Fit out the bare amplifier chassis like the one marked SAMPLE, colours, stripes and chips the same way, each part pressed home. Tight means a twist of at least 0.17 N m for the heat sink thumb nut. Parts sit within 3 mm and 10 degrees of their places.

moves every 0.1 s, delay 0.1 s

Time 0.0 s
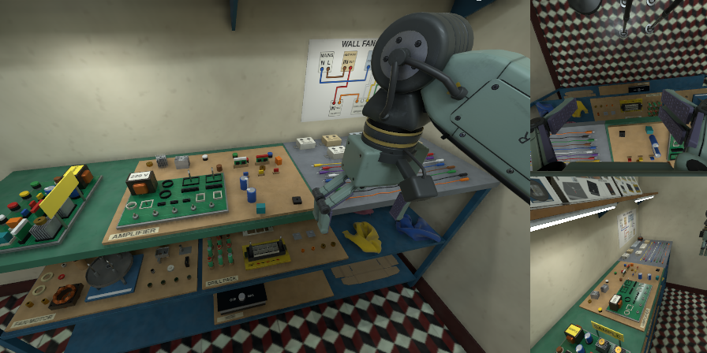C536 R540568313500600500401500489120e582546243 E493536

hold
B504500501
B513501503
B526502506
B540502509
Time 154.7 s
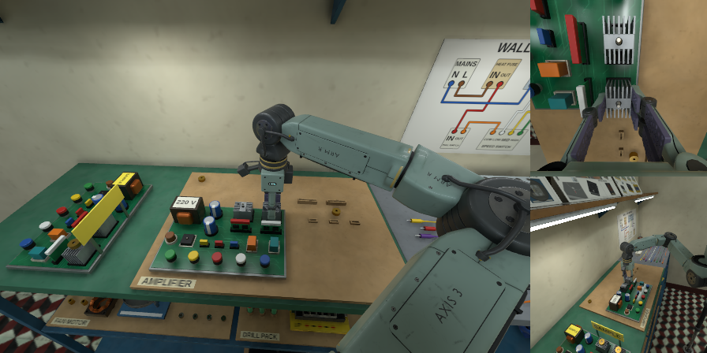C538 R506608354500600500507500600036e573554294 E504538

R500504500
R500502500
R500501500
hold
R500500500
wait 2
R500501500500500500510
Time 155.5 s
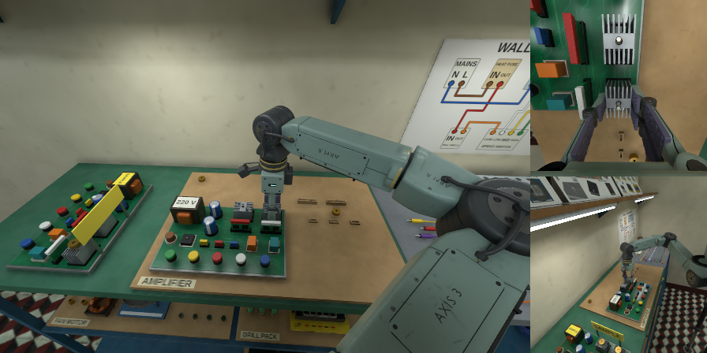C538 R506609354500600500507500600036e573554294 E504538

R500501500500500500509
hold
hold
hold
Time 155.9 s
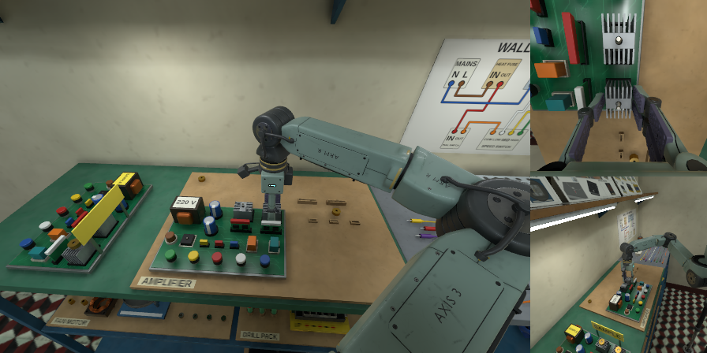C538 R506609354500600500507500600045e573554294 E504538

hold
R500495500
R500487500
R499478501500499500500
R498471502
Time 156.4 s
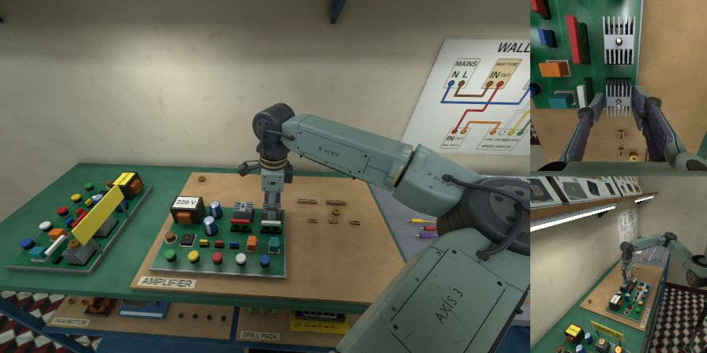C538 R506607354500600500507500600045e573553294 E504538

R491474507500495500494
R479487515500490500500
R466497526500484500500
R455500535500478500500
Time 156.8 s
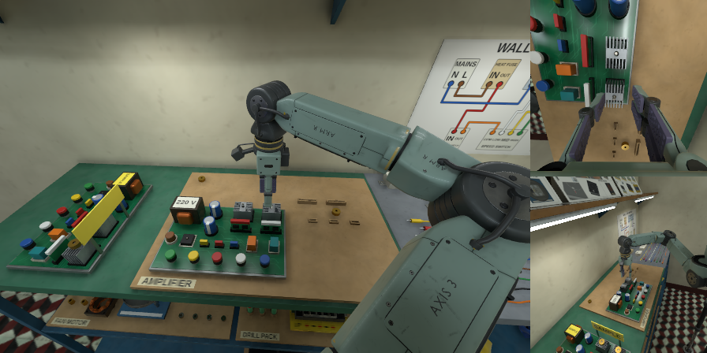C538 R501597358500600500499500600040e568549298 E504538

R448500539500475500500
R446500540501474500500
R446500541501474500500
R445500542501473500500
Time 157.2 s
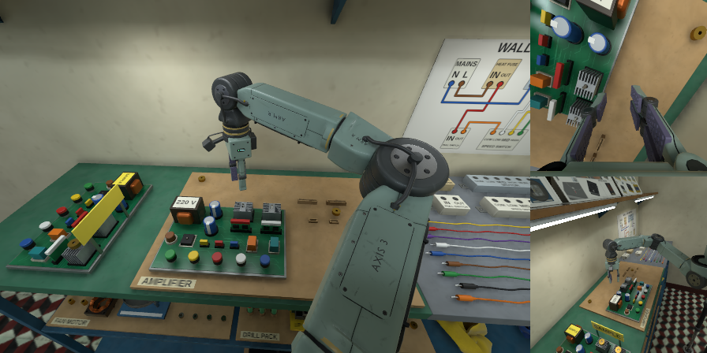C538 R480597374500600499464500593039e549551317 E504538

R446505541501473500500
R446512542502473500500
R451523538502476500500
R461534530502481500500
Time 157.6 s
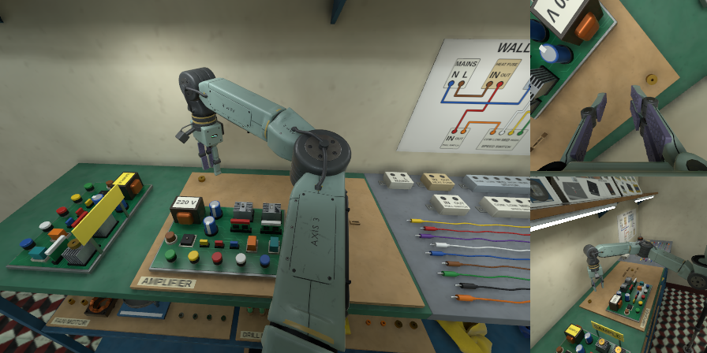C538 R457599392500600499430501572039e520555331 E504538

R473534521502487500500
R486526512502493500500
R496515505501497500500
R500506502501499501500
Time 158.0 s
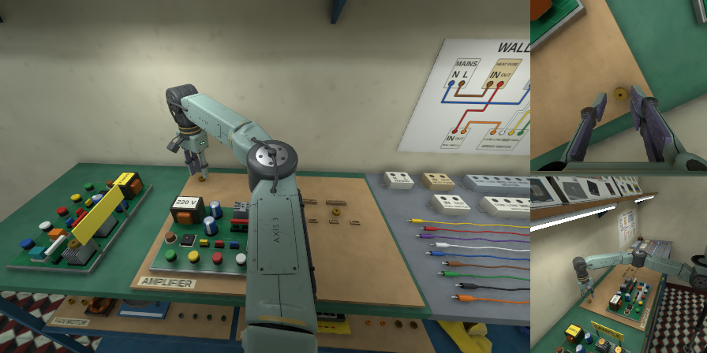C538 R444612401501600499417501556039e504563334 E504538

hold
hold
hold
hold
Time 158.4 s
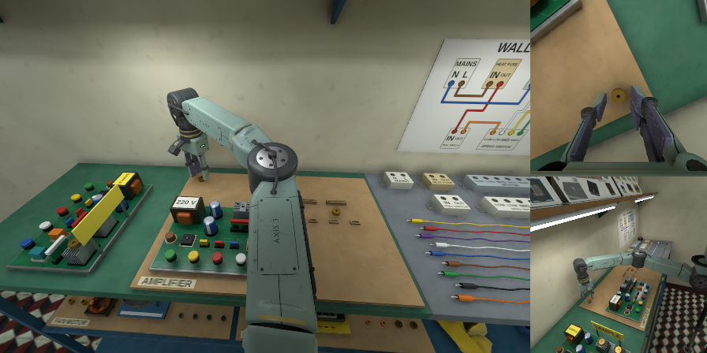C538 R444613401500600500417500555039e504564335 E504538

R500503500
R500507501
R501509501
R500508500500500500473
R500505500
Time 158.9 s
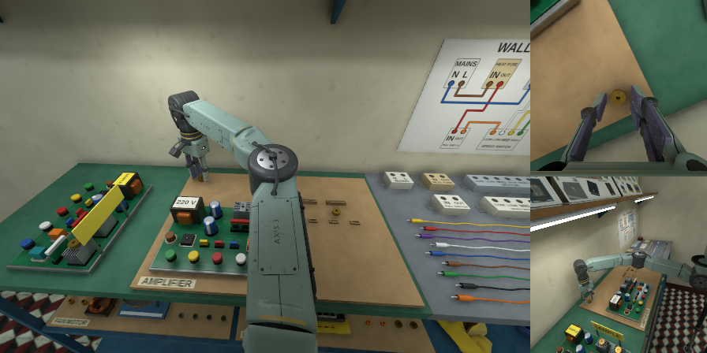C538 R444616402500600500417500555039e505565335 E504538

R500503500
hold
hold
hold
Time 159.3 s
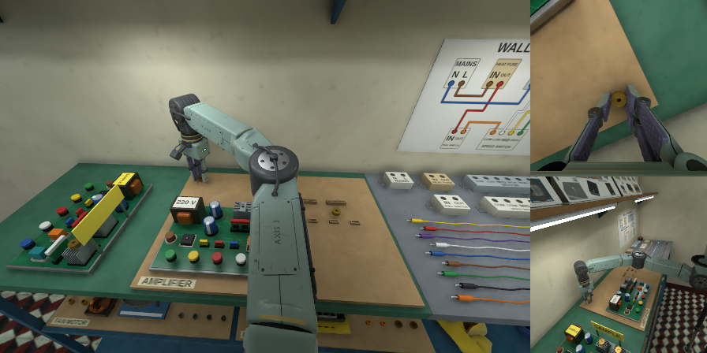C538 R444617402500600500417500555023e505566335 E504538

R500492500
R500482499
R504467495500497500500
R509458490500493500500
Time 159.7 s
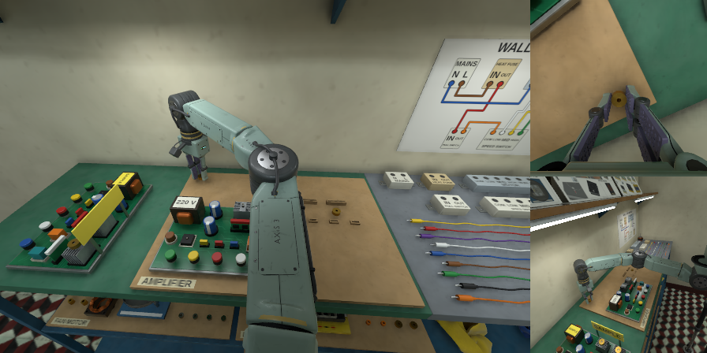C538 R445614401500600500417500555022e505564334 E504538

R520460479500486500500
R530469467500479500500
R539482458499473500500
R543493453498469499500
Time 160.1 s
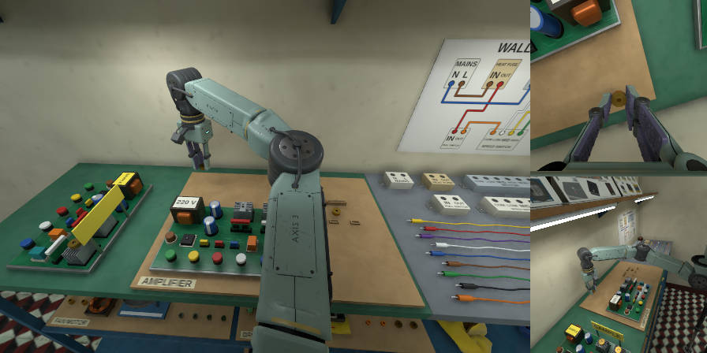C538 R452598393499600502407499537022e517555331 E504538

R545500450498467499500
R544501451498468499500
R542500453498469500500e552497470
R540501455499471500500e547494467
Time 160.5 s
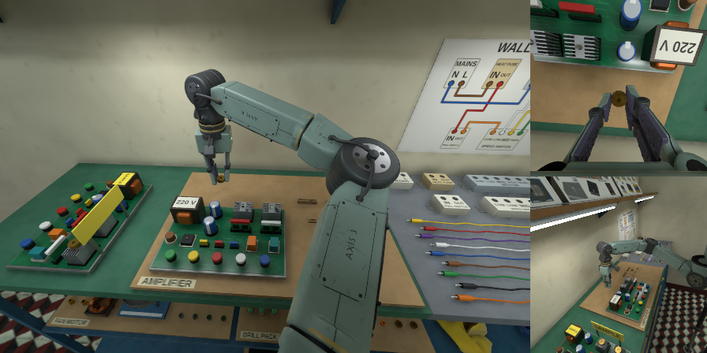C538 R471596372500600502400500492022e544555322 E504538

R532502464499477500500e535499473
R522505475498483499500
R511509488498491499500
R504511496
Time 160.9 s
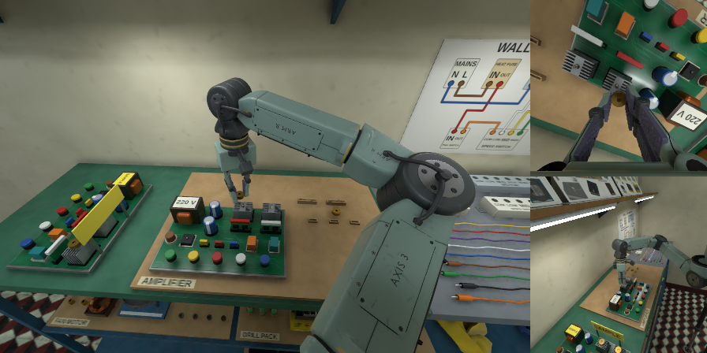C538 R485597357500600501409500458022e560555310 E504538

R501508499
R500503500
hold
hold
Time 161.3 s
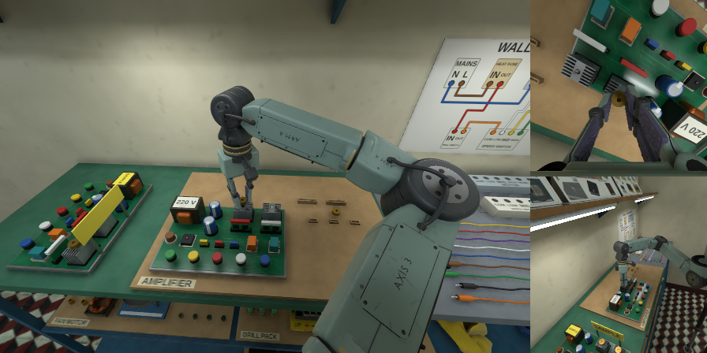C538 R486600356500600500410500456022e561557310 E504538

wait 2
R500501501
R500503501
R500504500
R500504500
R500504500
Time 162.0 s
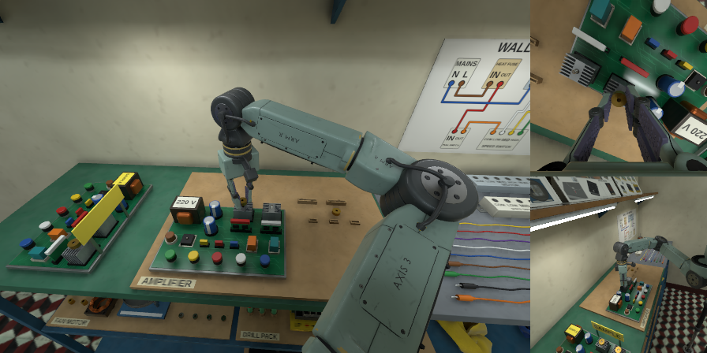C538 R486601356500600500410500456022e561557310 E504538

R500504500
R500504500
hold
R500502500500502501500
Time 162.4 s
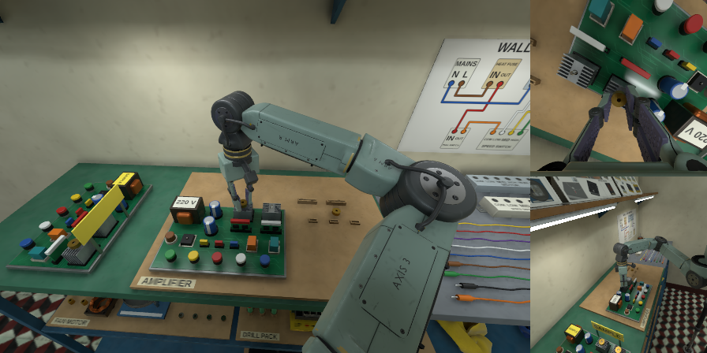C538 R486602356500600500410500456022e561558310 E504538

R500502500500517501500
R500502500500534500500
R500502500500546500500
R500502500500552500500
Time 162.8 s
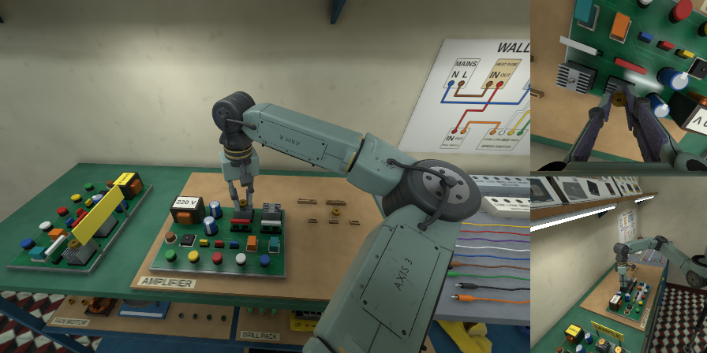C538 R486602356500600500402500479022e562556309 E504538

R500502500500555500500
R500502500500556500500
R500502500500555500500e499490496
R499502500500556500500e500496498
